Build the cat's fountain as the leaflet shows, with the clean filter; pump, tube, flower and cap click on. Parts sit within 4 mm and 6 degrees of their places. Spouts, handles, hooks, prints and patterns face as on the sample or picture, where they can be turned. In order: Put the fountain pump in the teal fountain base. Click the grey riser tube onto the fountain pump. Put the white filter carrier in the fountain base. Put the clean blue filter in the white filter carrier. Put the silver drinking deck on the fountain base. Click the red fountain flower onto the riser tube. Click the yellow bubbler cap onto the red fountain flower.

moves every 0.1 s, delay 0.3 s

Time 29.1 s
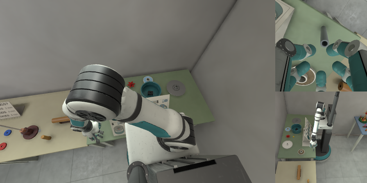C560 R429703284499600501403499523038t500473646i526492646m516522646r484522646l474491647e481552279 E490560

hold
hold
hold
hold
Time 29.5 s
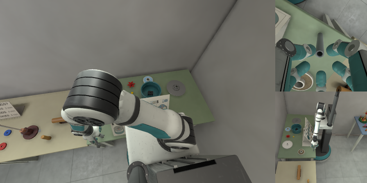C560 R429705281499600501403499523038t500473646i526492646m516522646r484522646l474491647e480553277 E490560

R502499501
hold
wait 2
R501508501t500503500i497501500m498498500r502498500l503501500
R501518501t500504500i496501500m497496500r502497500l504502500
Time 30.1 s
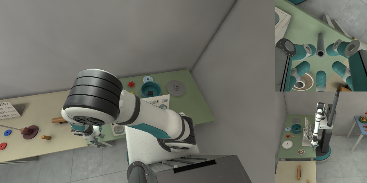C560 R430705281499600501403499523038t500473646i526492646m516522646r484522646l474491647e480553277 E490560

R501530501500500499500t500504500i496501500r502497500l505502500
R501538500t500504500i496501500m497496500r502496500l505502500
R500533500t500504500i496501500m497496500r502497500l505502500
R501522501t500504500i496501500m497496500r503497500l505502500
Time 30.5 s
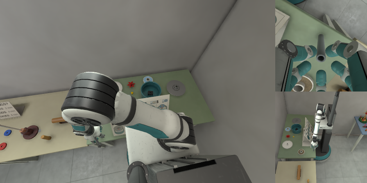C560 R430710282500600501403500523033t500476646i523493646m515520647r485520646l477492647e477555278 E490560

R502510501t500504500i495502500m497496500r503497500l505502500
Rt500504500i495502500m497496500r503496500l505502500
Rt500504500i495502500m497496500r503496500l505502500
Rt500504500i495502500m497496500r503496500l506502500
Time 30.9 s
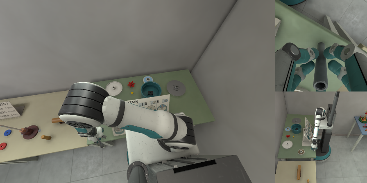C560 R430723282501600501403501523023t500481646i519494647m511515647r488517646l482494647e470566278 E490560

R500499500499500500500t500504500i497501500r503496500l501500499
Rt500499500i500500499m499499499r503496500
R501500500t500503498i493502496m495494496r503495497l508502496
Rt500509494i485505491m491487491r507489492l517505491
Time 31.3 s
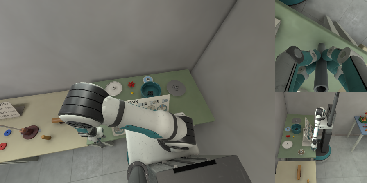C560 R430723282500600500403500523015t500485647i515496648m509512648r491513647l486496648e469566278 E490560

Rt500515491i478507486m487482486r511485487l523508486
R501495500t500515491i478507486m487482486r512484487
R501487502t500514492m486482486
R498480512i478506486r511485488
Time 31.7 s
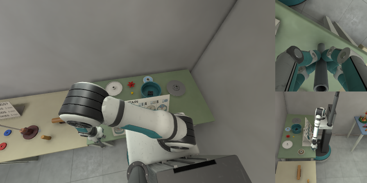C560 R430723282500600500403501523012t500486646i514496647m509511647r492511646l487496647e469567279 E490560

R495477529
R491478543
R489483550
R489487551
